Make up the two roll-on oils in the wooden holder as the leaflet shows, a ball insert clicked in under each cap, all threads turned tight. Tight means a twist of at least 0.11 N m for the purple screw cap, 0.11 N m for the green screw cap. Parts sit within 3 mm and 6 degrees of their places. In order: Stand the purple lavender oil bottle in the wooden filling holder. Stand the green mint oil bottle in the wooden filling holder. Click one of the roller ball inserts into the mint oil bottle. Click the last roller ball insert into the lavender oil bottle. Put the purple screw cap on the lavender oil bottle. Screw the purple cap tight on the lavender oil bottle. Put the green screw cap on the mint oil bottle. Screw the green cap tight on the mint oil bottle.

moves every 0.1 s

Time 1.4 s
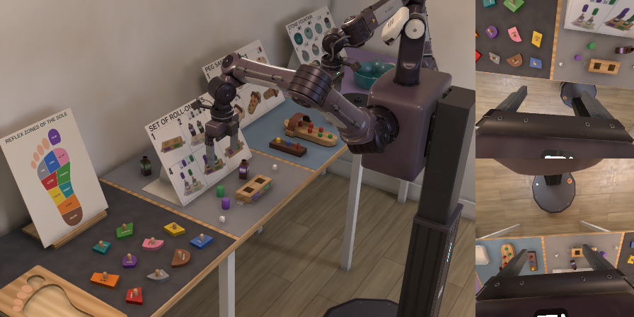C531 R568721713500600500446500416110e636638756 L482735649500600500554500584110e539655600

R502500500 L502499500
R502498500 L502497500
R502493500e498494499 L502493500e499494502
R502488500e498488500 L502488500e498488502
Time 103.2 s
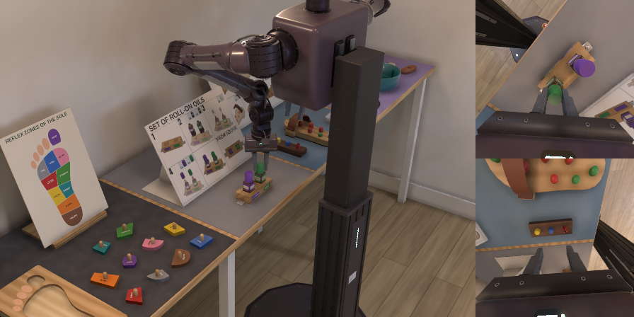C531 R546767781485597479582500443046e619663811 L513783711501600501400501505026e449676698

L500501497500554500500e501499501
L499501497500554500500e500500499
L499501497499554500500e501498502
L499501497499554501500e500500502
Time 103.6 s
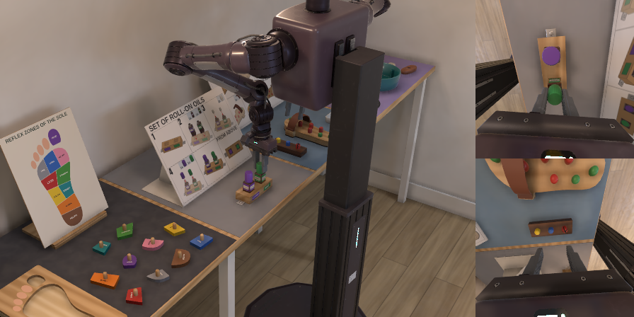C531 R546767781485597479582500443046e619663811 L513783711501600500436501577026e449675698

L499501497500554501500e502499503
L499501497499554500500e501499502
L499501497499555500500
L501501497500553500500
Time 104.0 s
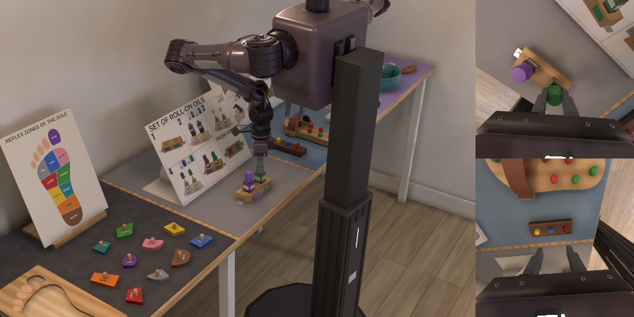C531 R546767781485597479582500443046e619663811 L513784711501600500512500599027e450674700

L501500497499543500500
L500500497499530500500
L500500497500516500500
hold
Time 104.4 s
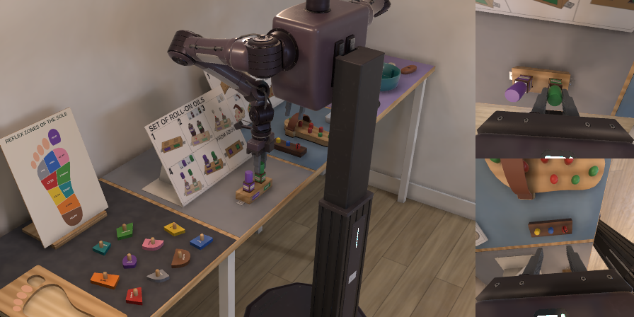C531 R546767781485597479582500443046e619663811 L513784711500600500554500584027e452670705

hold
hold
L500500497499501500516
hold
hold
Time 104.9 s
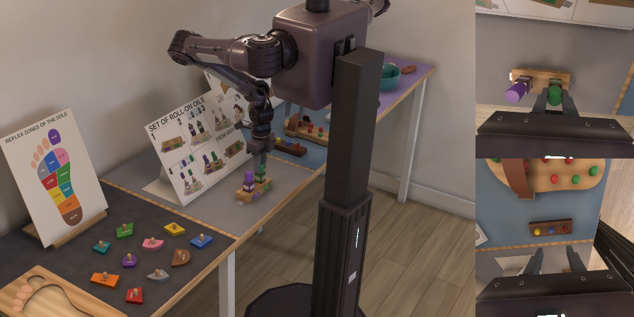C531 R546767781485597479582500443046e619663811 L513784711501600500556500583026e452670705

hold
hold
hold
hold
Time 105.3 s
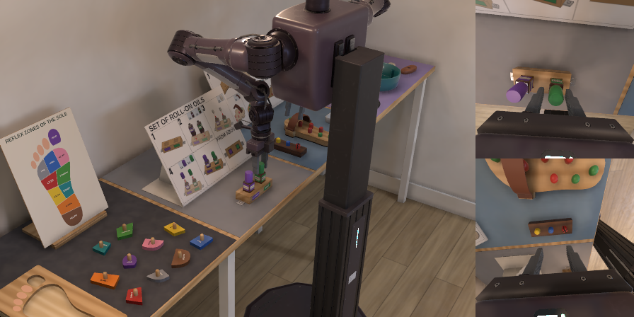C531 R546767781485597479582500443046e619663811 L513784711500600499557501582042e453670705

L500498499
L500495499
L500488500
L500482502
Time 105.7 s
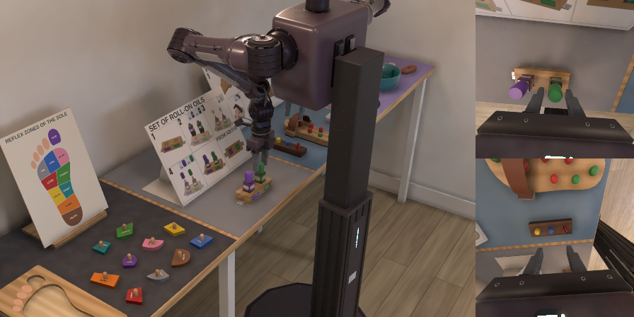C531 R546767781485597479582500443046e619663811 L513780711500600499557501582042e452668705

L500474508
L501469515
L501471523
L501476528
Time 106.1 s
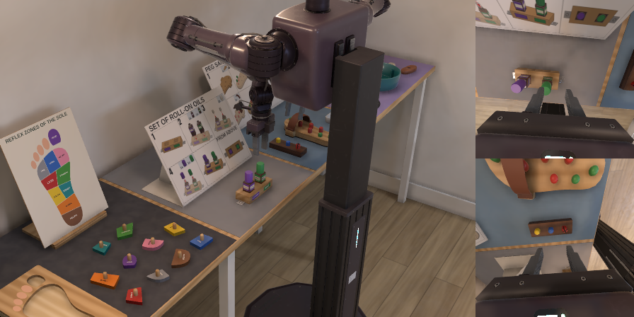C531 R546767781485597479582500443046e619663811 L513769718500600499557501582042e452659706

L501484527
L501490522
L501495513
L500498505
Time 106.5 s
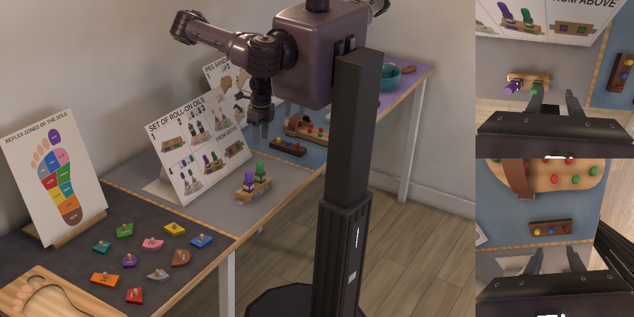C531 R546767781485597479582500443046e619663811 L513764728500600499557501582042e454655708

L500499501
hold
hold
hold
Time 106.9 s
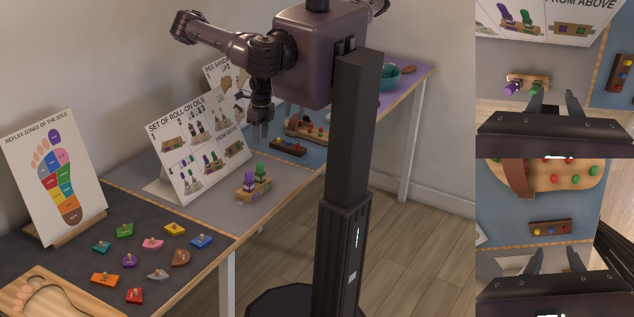C531 R546767781485597479582500443046e619663811 L513764729500600499557501582042e455654708

hold
hold
hold
hold
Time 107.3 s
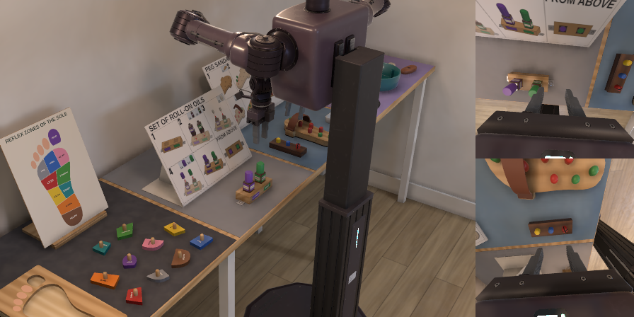C531 R546767781485597479582500443046e619663811 L513764729500600499557501582042e455654708

done
